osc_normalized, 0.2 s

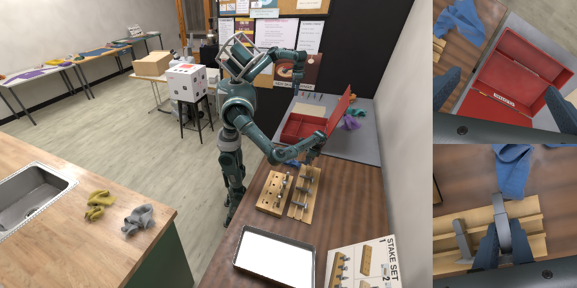R 480 -208 83, -15 5 -99, 33 94 -1, 16. L 402 107 428, 0 0 -100, 0 100 0, 110. Base. Camera 121 -1238 1005, -16 78 -61, 99 14 -7

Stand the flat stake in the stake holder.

[-0.092, -0.037, 0.030, -0.056, -0.177, 0.013, 1.00, 0.000, 0.000, 0.000, 0.000, 0.000, 0.000, -1.00, 0.000, 0.000, 0.000]
